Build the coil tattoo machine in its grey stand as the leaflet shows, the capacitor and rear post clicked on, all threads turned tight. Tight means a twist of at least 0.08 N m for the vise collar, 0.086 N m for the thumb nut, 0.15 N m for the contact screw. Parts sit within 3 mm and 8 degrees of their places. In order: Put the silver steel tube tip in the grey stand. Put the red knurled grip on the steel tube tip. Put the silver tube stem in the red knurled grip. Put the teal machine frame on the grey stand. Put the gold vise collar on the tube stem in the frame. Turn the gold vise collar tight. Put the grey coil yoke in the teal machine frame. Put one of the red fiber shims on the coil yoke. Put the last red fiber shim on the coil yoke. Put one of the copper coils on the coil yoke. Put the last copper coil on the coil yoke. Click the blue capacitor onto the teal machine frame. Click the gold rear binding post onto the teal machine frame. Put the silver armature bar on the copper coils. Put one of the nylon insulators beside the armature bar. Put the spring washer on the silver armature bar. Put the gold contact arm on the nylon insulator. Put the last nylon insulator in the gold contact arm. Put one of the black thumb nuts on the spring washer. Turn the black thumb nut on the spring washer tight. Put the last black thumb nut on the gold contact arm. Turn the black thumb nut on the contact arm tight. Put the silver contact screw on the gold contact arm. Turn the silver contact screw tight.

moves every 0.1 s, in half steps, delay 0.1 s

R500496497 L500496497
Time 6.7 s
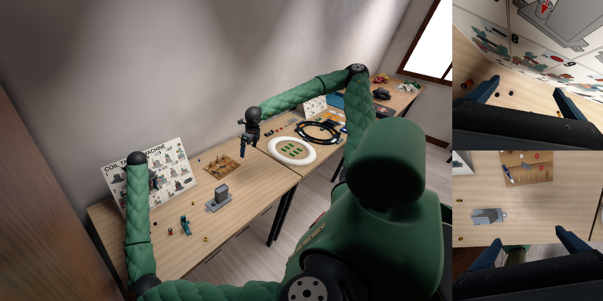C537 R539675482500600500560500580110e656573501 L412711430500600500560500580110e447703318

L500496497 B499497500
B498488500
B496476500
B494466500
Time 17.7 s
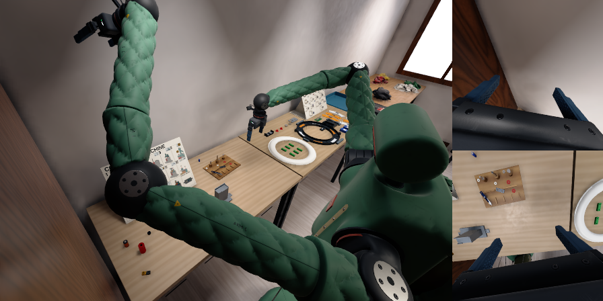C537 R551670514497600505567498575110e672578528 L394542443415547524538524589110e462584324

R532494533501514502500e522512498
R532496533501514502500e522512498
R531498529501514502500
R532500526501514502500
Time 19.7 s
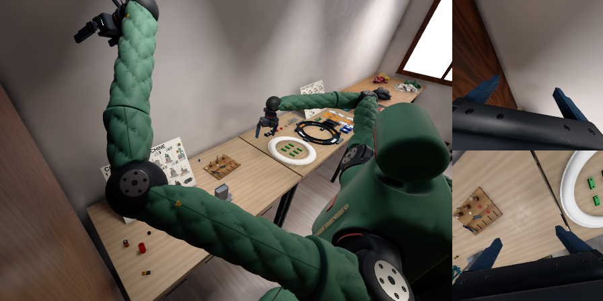C537 R570684535493600497591507540110e700613528 L394542443415547524538524589110e462584324

R485518491497504500500e474576516
R484516490497502500500
R483516488497502500500
R479512487497502500500e466566515 Le502504519
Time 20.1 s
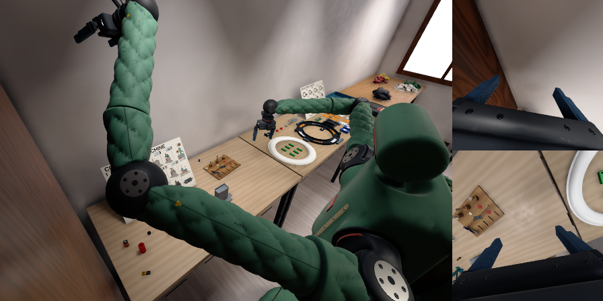C537 R567689534493600494592508538110e698624530 L394543443415547524538524589110e462584324

R477512485e463562515
R472512484e457558517
R470512483499500498500e454554517
R472506484e453542515
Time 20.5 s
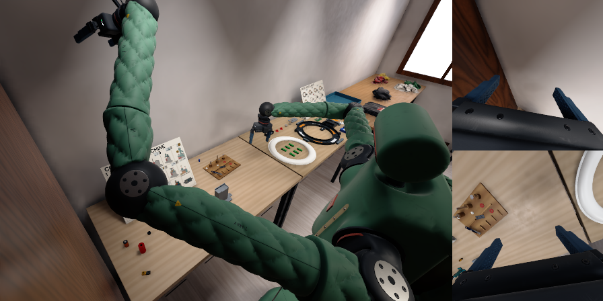C537 R561692531494600493593509537110e693633532 L394543443415547524538524589110e462584324

R473506483499500498500e455536514
R472506482e456538513
R473502483e455536511
R473500483502498499500e450528512
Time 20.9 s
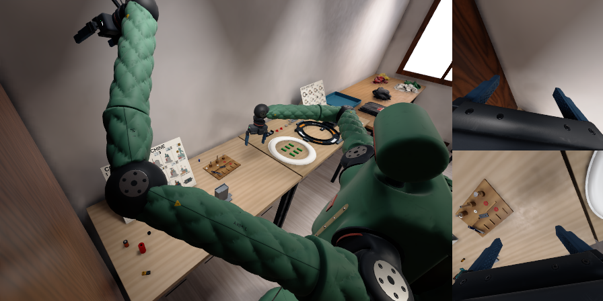C537 R554694528495600492593508537110e685639535 L394543443415547524538524589110e462584324

R472500484e450524512
R470498483502498499500e448522512
R473498483503498497500e452520511
R475496485e454516510
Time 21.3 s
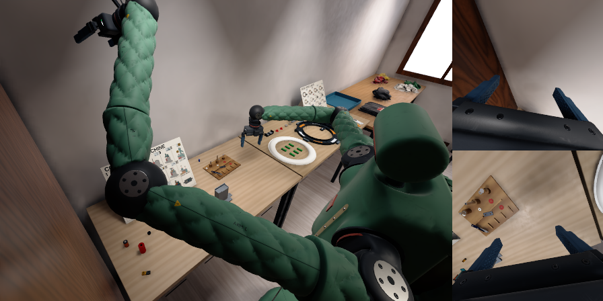C537 R548695525496600493592506538110e678642537 L394543443415547524538524589110e462584324

R476494486502498499500e456510510
R476494486502498499500e454508510
R479492487504498499500e457514507
R479492487504498499500e459508507
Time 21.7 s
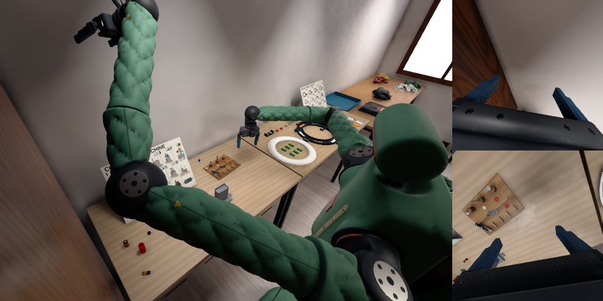C537 R542695522498600495592504539110e670643538 L394543443415547524538524589110e462584324

R480494485e461508506
R483492488503498500500e465508505
R484494490504498499500e465506505
R485492491503498497500e464502506
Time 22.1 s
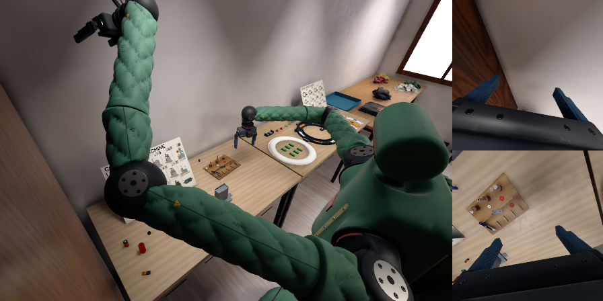C537 R538694520498600497591503541110e665644539 L394543443415547524538524589110e462583324

R488492492
R488492492503498500500
R491492492
R494492492502500499500e474502503
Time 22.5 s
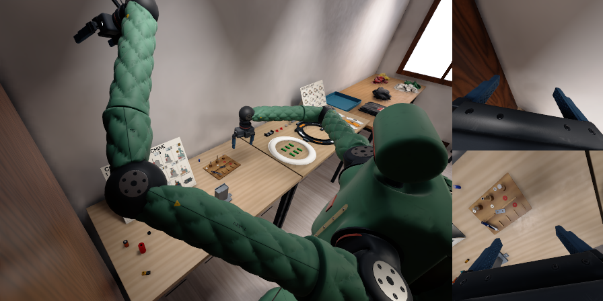C537 R535693519499600499591501542110e661643540 L394543443415547524538524589110e462584324

R495494494502500499500e474498503
R495494494
hold
R499496498
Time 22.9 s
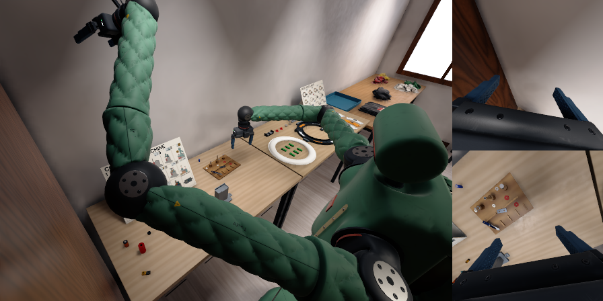C537 R534692518500600499591500542110e658642540 L394543443415547524538524589110e462584324

hold
hold
R502496496
hold
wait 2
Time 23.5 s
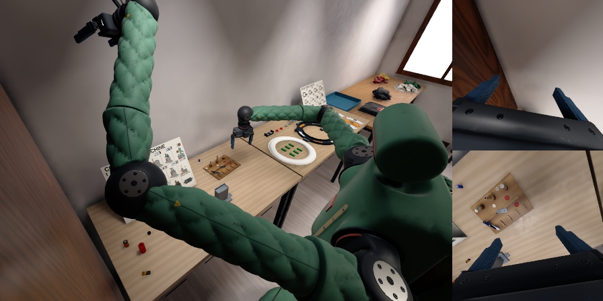C537 R533692518500600499591500542110e658643540 L394543443415547524538524589110e462584324

R502494496
R501494494
R501494494
hold
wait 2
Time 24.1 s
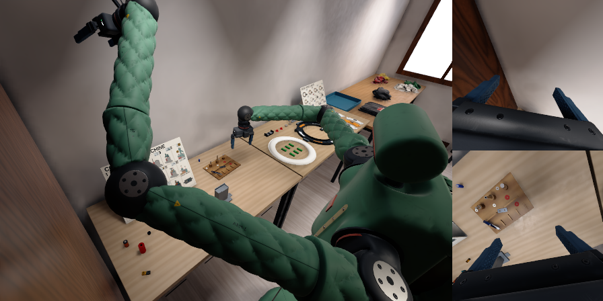C537 R533692518500600499591500542110e658642540 L394543443415547524538524589110e462584324

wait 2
R482488497
R461482496502502499460
R435490494502506499460
R418504495501510502460
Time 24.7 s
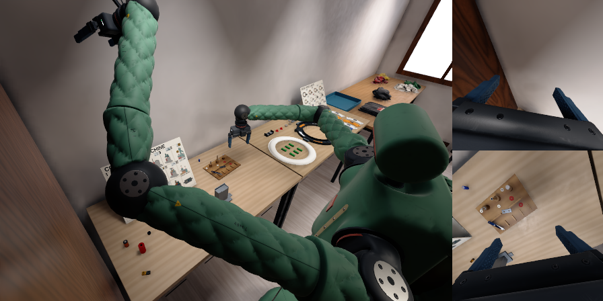C537 R528690518500600500591500541104e653643541 L395542443415546524538524589110e462584324

R407518496501512502460
R404530496501514502460
R408542495501514502467
R415554494501512502500
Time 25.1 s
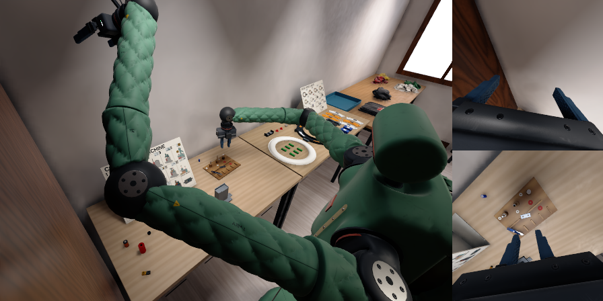C537 R504698517500600500595500530020e629651540 L394543443415547524538524589110e462584324

R427566496503512500500
R435576496503510500500
R451574497501508502500e441534481
R470564498
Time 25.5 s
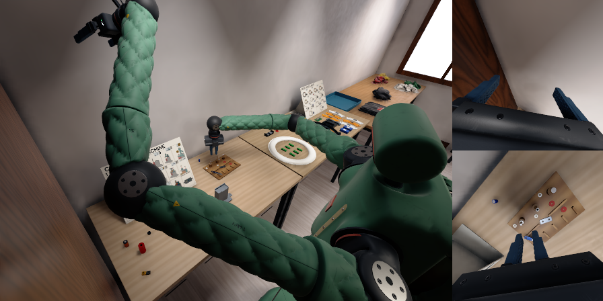C537 R491712517501600500597499524020e617657537 L394543443415547524538524589110e462583324

R486548499
R493534498
R497516497
R499508496
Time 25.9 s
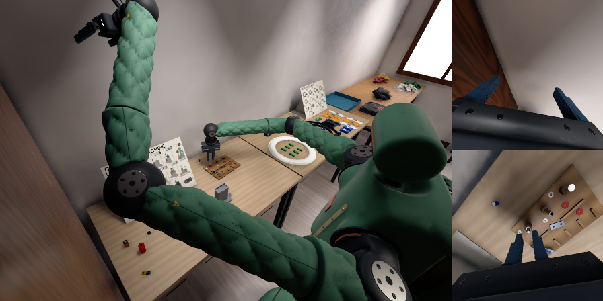C537 R487722517500600500597500523020e613661535 L395542443415547524538524589110e462583324

hold
hold
hold
hold
hold
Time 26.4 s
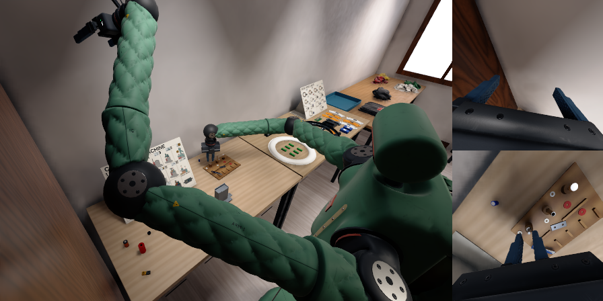C537 R487723517500600501597500523020e613661535 L394543443415547524538524589110e462583324

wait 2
R503496500500502500500
R507498502
R506508501
R503518497
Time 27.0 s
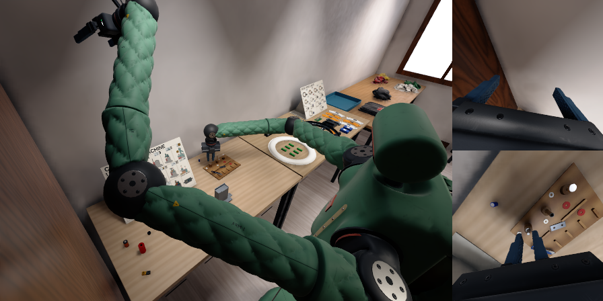C537 R488723517500600501598500522020e613661535 L394543443415547524538524589110e462583324

R500520497
R502516499
R502510499
R500506497
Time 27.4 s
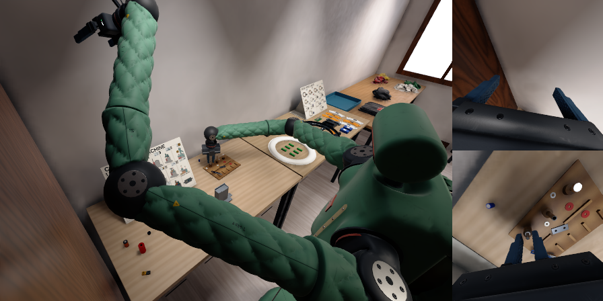C537 R488727518500600500598500522020e613663535 L394543443415547524538524589110e462583324

hold
hold
R502496499500500500480
hold
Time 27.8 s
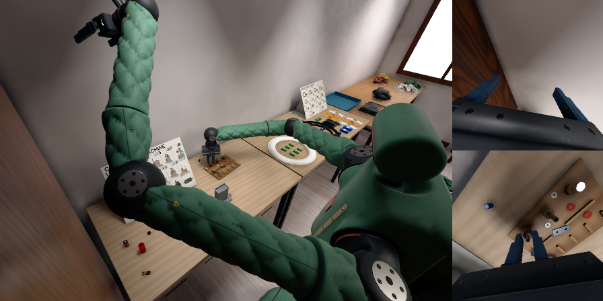C537 R488729518500600500598500522020e613663534 L394543443415547524538524589110e462583324

R502496496
hold
hold
hold
